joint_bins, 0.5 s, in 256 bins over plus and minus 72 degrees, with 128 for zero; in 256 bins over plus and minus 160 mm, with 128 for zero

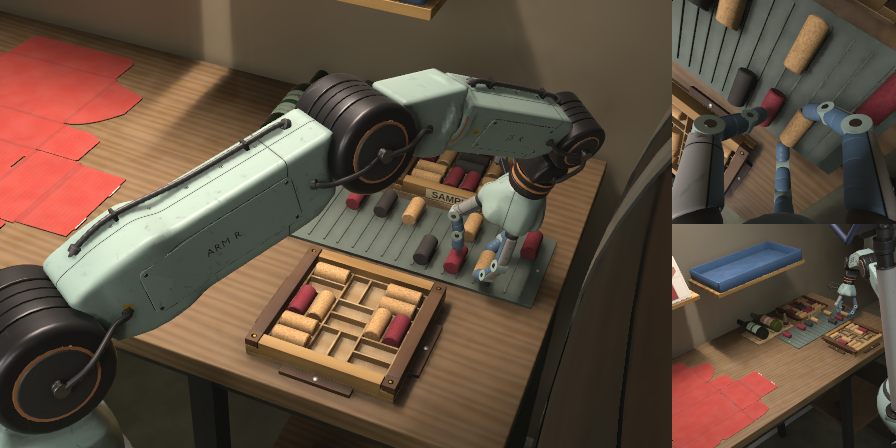R joints 41 63 46 22 78 51, 516 -371 39, 6 34 -94, -15 -93 -34, 49, tips 0 -30 145, 30 15 146, -31 16 146. Torso joints 292. Base. Camera -543 -395 915, 76 17 -62, 24 -97 3

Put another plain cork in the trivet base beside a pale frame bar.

126 127 121 118 144 107 97 128 124 129 132 131 129 124 130 129 128 128 128 128
